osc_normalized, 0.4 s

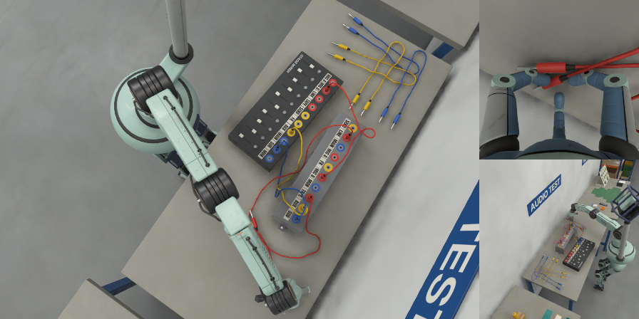R 686 -288 856, 25 6 -97, -22 97 0, 31, tips 0 -23 133, 20 12 133, -20 12 132. Base. Camera 433 -218 2143, -11 17 -98, 84 54 0

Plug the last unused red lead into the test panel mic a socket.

[-0.001, 0.002, -0.021, 0.000, 0.000, 0.000, 0.57, 0.000, 0.000, 0.000, 0.000, 0.000, 0.000, 0.000, 0.000, 0.000, 0.000, 0.000, 0.000]
